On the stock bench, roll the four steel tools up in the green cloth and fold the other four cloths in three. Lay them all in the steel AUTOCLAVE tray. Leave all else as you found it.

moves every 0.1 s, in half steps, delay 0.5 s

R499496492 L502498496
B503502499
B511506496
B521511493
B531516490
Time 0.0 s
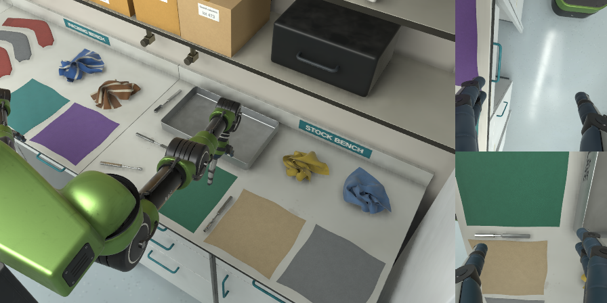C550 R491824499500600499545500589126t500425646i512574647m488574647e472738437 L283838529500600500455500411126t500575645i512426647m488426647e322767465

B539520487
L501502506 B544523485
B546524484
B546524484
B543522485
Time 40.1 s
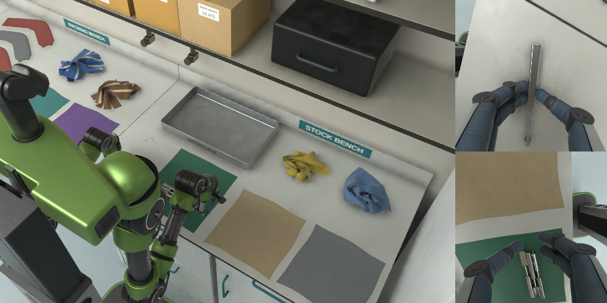C550 R480839466500600500440500420022t500480646i512519647m488519646e437822382 L384860530498600498520502598008t500514645i512488646m488489647e342822439

L500490498
L500478498
L502464498500502500500
L508456495
L523456486500508500500
L542460474500512500500
L559468464500516500500
L572474454500516500500
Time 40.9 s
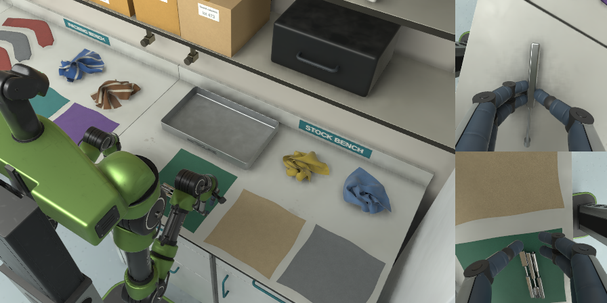C550 R480839466500600500440500420022t500480646i512519647m488519646e437822382 L384859530498600498520502598007t500512644i512488646m488489646e342822439

L581480449500516498500
L585482447500514498500
L587486447500514498500
L587488447500514500500
L587492447498514500500
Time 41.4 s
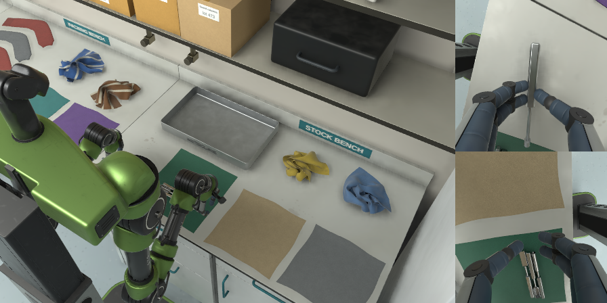C550 R480839466500600500440500420022t500480646i512519647m488519646e437822382 L391850526498600499527502596007t500512644i512488646m488489646e341822443

L587492445498514500500
L585496445498512498500
L585498443500512498500
L585502443500512498500
L585504443500512498500
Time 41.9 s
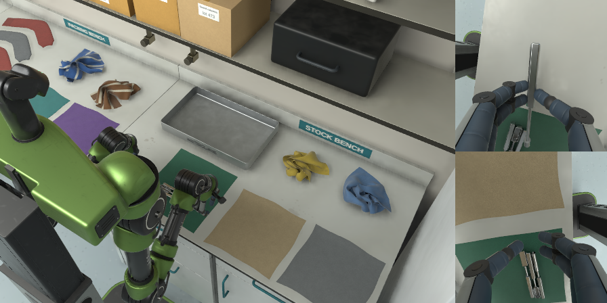C550 R480839466500600500440500420022t500480646i512519647m488519646e437822382 L406848517498600499535502594007t500512644i512488646m488489646e341823447

L585508445500510500500
L583508445500510500500
L577510448500512500500
L568514453498512498500
L553522464498510498500
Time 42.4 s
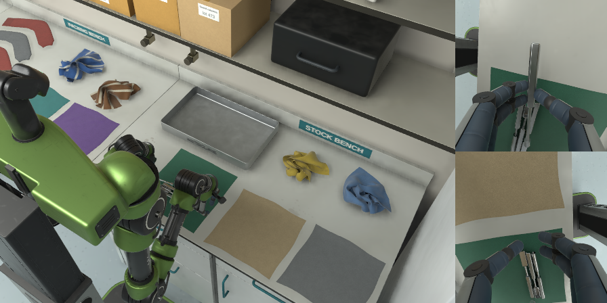C550 R481839466500600500440500420022t500480646i512519647m488519646e437822382 L423847506498600499543502590007t500512644i512488646m488489646e346823453

L536528474498508498500
L520530484500506498500
L509528491
L502520496
L500510498t500481491i500518491m500519491
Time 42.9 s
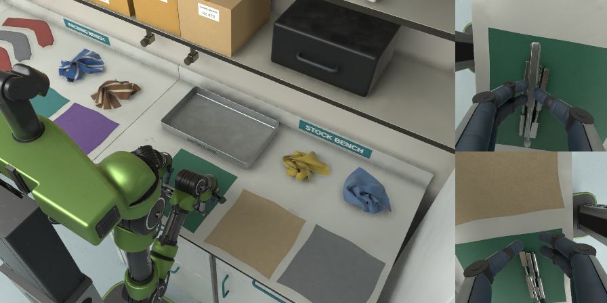C550 R481840466500600500440500420022t500480646i512519647m488519646e437822382 L440850495497600499551502586007t500512644i512488646m488489646e356823457

hold
hold
hold
L498502500
L498504500
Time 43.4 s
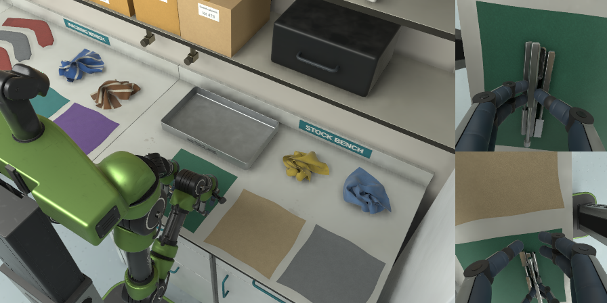C550 R481839466500600500440500420022t500480646i512519647m488519646e437822381 L444855493498600499553502585007t500512644i512488646m488489646e356823457

hold
hold
hold
hold
L500500498t500490496i500509496m500510496
Lt500501500i500501500m500501500
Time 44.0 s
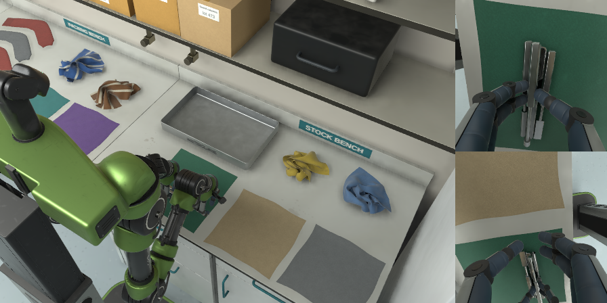C550 R481839466500600500440500420022t500480646i512519647m488519646e437822382 L444856493498600499553502584007t500513644i512489646m488489646e356823457

Lt500501500i500499500m500499500
Lt500502500i500497500m500497500
Lt500503500i500496500m500496500
Lt500508500i500491500m500490500
Lt500508500
hold
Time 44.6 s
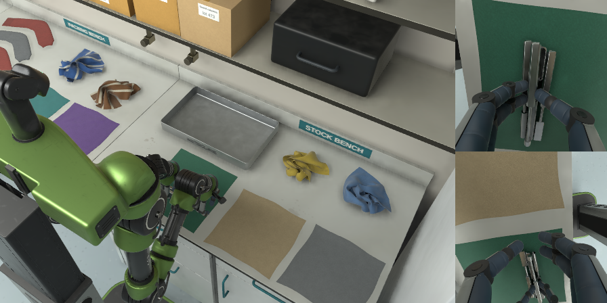C550 R481839466500600500440500420022t500480646i512519647m488519646e437822381 L444856493498600499553502584009t500515645i512488646m488488647e356823457

Lt500502501i500497500
Lt500501501
hold
hold
hold
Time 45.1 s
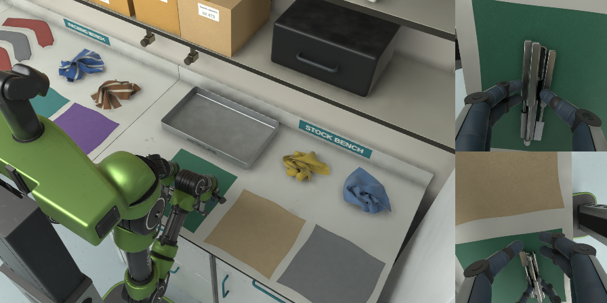C550 R481840466500600500440500420022t500480646i512519647m488519646e437822382 L444856493498600499553502584026t500522645i512479646m488479647e356823457

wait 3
R492502497t500496500i500504500m500504500 L498488498
R483506496498500500500 L496476498
R473512495498498500500 L488464499
R467516493498496500500i500502500 L476460500
R461522490498494502500 L454468501
R455528491498494502500 L434480501
R451536489498492502500 L416490501
R449540489498492500500 L409496499500500498500
R450544487498492500500 L409502495
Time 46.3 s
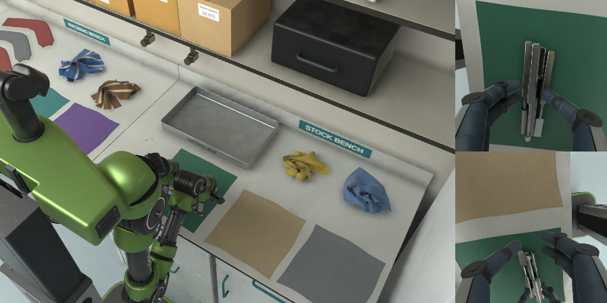C550 R479840465500600500440500420028t500477646i512522647m488522646e437822380 L444854493498600499553502584030t500524646i512477646m488477647e356823457

R457544488500494500500 L413510491
R469542489 L428522487
R479540494500496502500 L444532488
R487536495 L467538491
R494530499 L481536494
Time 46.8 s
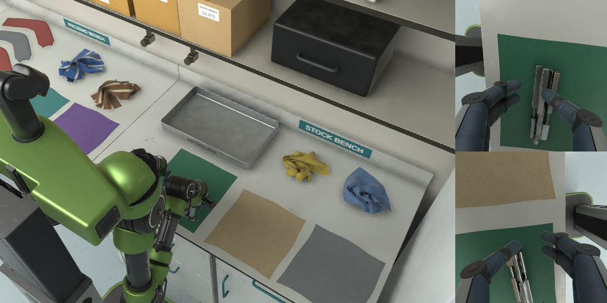C550 R471846464499600498443498418030t500476646i512523647m488523646e436820373 L432849493499600499553502584030t500524646i512477646m488477647e346823454

L492526497
hold
hold
hold
R500500498
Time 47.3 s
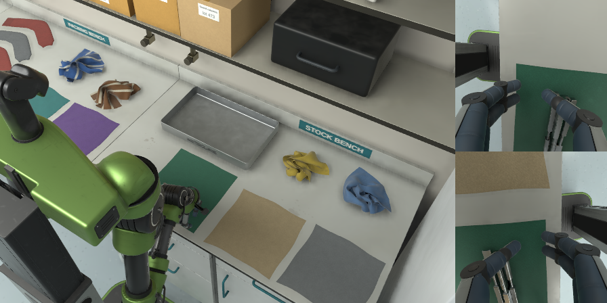C550 R464855462499600498446498416030t500476646i512523647m488523646e437818367 L419854492499600499553501585030t500524646i512477646m488477647e332821449

hold
R500502500 L500500500
R500508500502500498500 L502508500
R502514502 L502514502498500500500
R502516500 L502516502
R500514500
R500510498 L500508500
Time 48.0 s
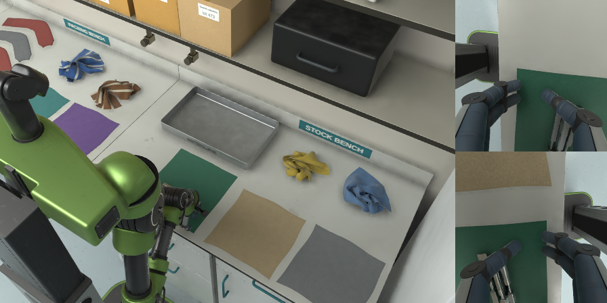C550 R464857462499600498447497415030t500476646i512523647m488523646e437818366 L418857491499600499553501584030t500524646i512477646m488477647e330821448

L500506498
R500506498 L498508498
hold
Rt500499500
L498506498
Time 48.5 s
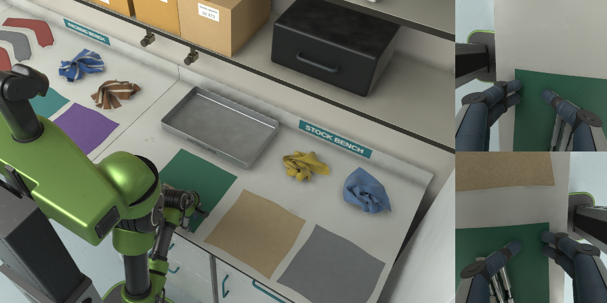C550 R465859462499600498447498415030t500476646i512523647m488523646e437818365 L418859492499600498554502584030t500524646i512477646m488477647e330821448

hold
R500504500
hold
hold
Rt500504500i500495500m500496500 L500504500t500496500i500505500m500506500
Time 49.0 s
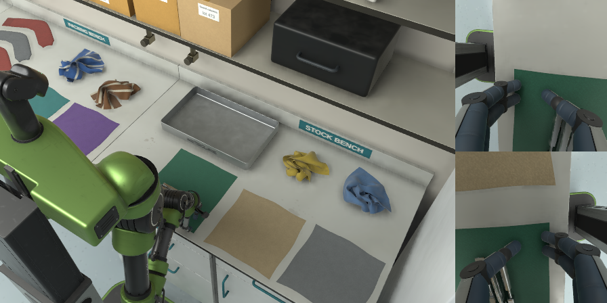C550 R465860462500600499447499415029t500476645i512523647m488523646e437818365 L418860492499600499553502585029t500524645i512477646m488477647e330821448

hold
Rm500496500 Lt500495500
Rt500504500i500495500m500496500 Lt500496500i500505500m500506500
Ri500496500m500496500 Lt500496500i500505500m500505500
Rt500504500i500496500m500496500 Lt500496500m500505500
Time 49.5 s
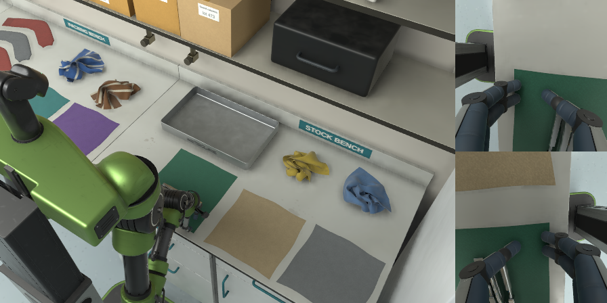C550 R465860462500600499447499416029t500476645i512523646m488523646e437818365 L418860492500600499553501585029t500524645i512477646m488477647e330821448

Ri500496500m500496500 L498506500t500496500i500505500m500505500
Rt500503501i500496501m500496501 Lt500496500i500505500m500505500
Rt500503501i500496501m500496501 L498504500t500496500i500505500m500505500
Rt500504500i500496500m500496500 Li500505500m500505500
Rt500505500i500495500m500494500 Lt500496500i500504500m500505500
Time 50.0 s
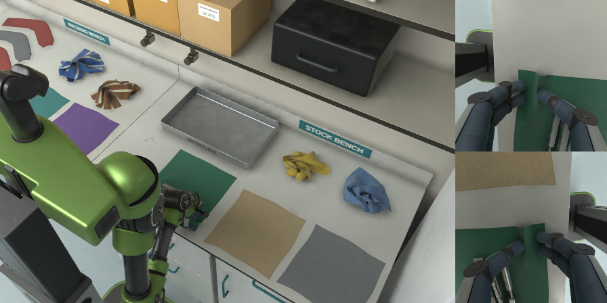C550 R465860462500600499447499415018t500481645i512516646m488517646e437818365 L418860492499600498553502584016t500518645i512484646m488485647e330821448

R500504500t500505500i500495500m500495500 Li500504500m500505500
Rt500504500i500495500m500495500 Lt500497500i500504500m500505500
Rt500504500i500495500m500495500 Lt500497500i500504500m500505500
Rt500504500i500495500m500495500 Lt500496500i500504500
Rt500504500i500495500m500495500 Lt500496500i500505500
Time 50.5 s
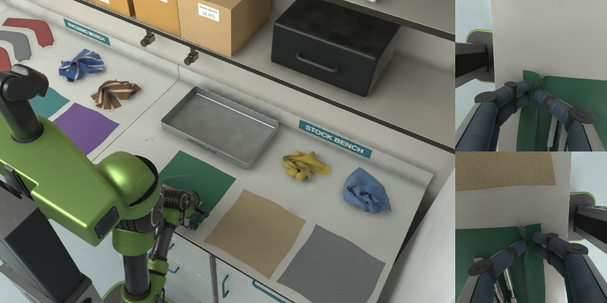C550 R465860462500600499447499415008t500486645i512510647m488511647e437818365 L418860492499600498554502584004t500513645i512491646m488492646e331821448

Rt500501500i500499500m500499500 L498506498t500495498i500504498m500505498
Rt500511495i500491496m500491496 Lt500485492i500511494m500513493
Rt500521489i500483491m500484491 L498506498t500476486i500518490m500520489
R500504498t500527484i500478488m500479488 L498504500t500474485i500519489m500522488
R500502500
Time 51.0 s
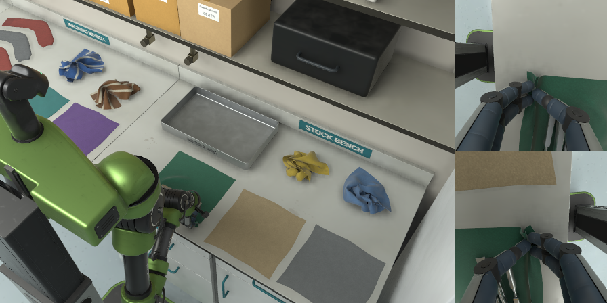C550 R465860463500600499447499415000t500491646i512504647m488504647e437818366 L418859492499600498554502584000t500510645i512496647m488498647e331821448

R502502502 L500504502
R504504504 L502504504
R505504506t500525485 L503504506
R505504506 L503504508
R505504506 L503504508
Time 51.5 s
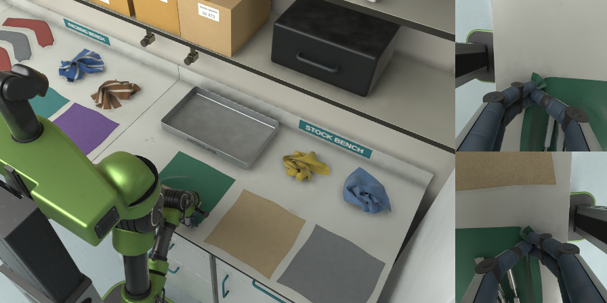C550 R465860463500600499447499415000t500493645i512503647m488503647e437818366 L418860492499600498554502584000t500508645i512499646m488499646e331821448

R505504508 L503506508
R505504508 L503504508
R505504508 L503504508
R505506506
L502506504
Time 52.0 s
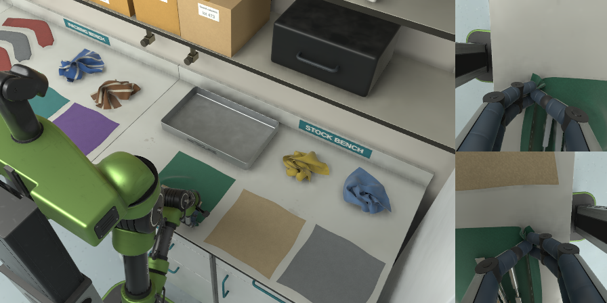C550 R465860463500600499447499415000t500493645i512503647m488503647e437818367 L419860493499600498554502584000t500508645i512499646m488499647e331821448

R502504502
L500504502
hold
hold
L498506502
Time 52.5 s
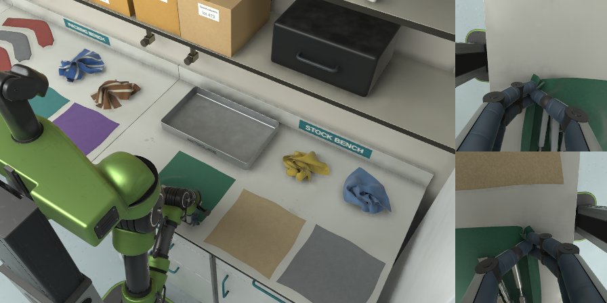C550 R466860465500600499447499415000t500493645i512503647m488503647e437819368 L420860494499600498553502584000t500508645i512499646m488499647e333822448

hold
L498506500
hold
hold
hold
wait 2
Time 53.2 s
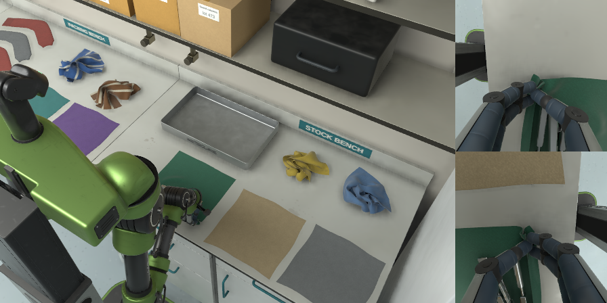C550 R466860465500600499447499415000t500493645i512503647m488503647e437819368 L420860494499600498554502584000t500508645i512499646m488499647e333822448

hold
hold
hold
hold
hold
